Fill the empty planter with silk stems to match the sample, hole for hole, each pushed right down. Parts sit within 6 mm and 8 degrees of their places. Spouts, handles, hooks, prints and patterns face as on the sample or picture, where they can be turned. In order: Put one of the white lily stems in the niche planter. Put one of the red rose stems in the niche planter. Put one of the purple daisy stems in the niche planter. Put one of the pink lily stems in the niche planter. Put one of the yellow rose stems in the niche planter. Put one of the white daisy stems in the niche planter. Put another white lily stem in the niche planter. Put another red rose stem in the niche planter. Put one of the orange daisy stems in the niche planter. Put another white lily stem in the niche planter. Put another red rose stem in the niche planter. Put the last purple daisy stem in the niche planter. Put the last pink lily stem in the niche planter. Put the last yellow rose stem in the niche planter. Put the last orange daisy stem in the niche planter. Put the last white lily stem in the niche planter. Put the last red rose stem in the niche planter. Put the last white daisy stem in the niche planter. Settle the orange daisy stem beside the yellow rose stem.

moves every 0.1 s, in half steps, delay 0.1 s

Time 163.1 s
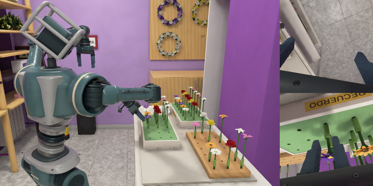C515 R505626558561579503494501600022e517568498 L415545572499600500416499554110e343509572

R509432467e524456472
R540446453e537462448
R563462439
R575474431500500498500
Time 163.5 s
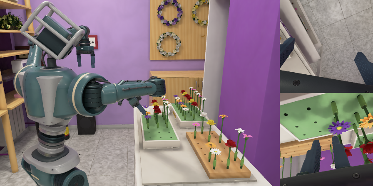C515 R510613549561579504494500600022e522558492 L415545572499600500416500554110e343509572

R582486427
R582492425499500496500e532488398
R584492425
R582492427499502496500
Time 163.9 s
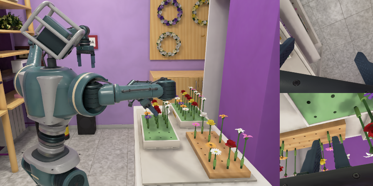C515 R527609533563578504493500600022e531555470 L415545572500600500416500554110e343509572

R582494425499502496500
R582494425501500496500
R584492425501500496500
R582492425499500496500
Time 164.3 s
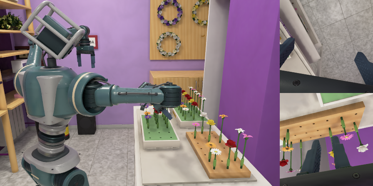C515 R546608516565576504494500600022e533555446 L415545572499600500416500554110e342509573

R582492427499500496500
R584492425501502494500
R582492425
R582492427499500496500
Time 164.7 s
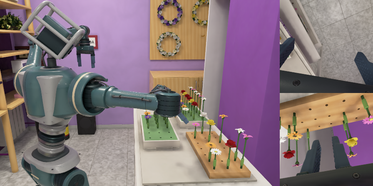C515 R564606499568574504494500600022e528556425 L415545572499600500416500554110e342509573

R581494428499500496500
R582494425
R580492424501500496500e472508456
R580492426e475512462 Le502504500
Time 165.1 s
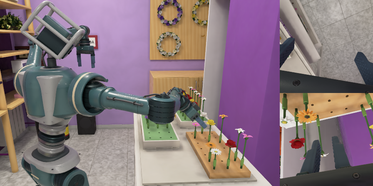C515 R583604483569572504494501600022e521557411 L415545572499600500416500554110e342509572

R582494427
R581498432
R575506441
R570516457
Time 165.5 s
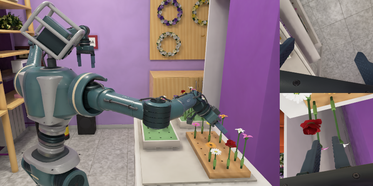C515 R601603467570571504494500600022e517558405 L415545572499600500416499554110e343509573

R564530474
R557544491
R553550500
R546548505
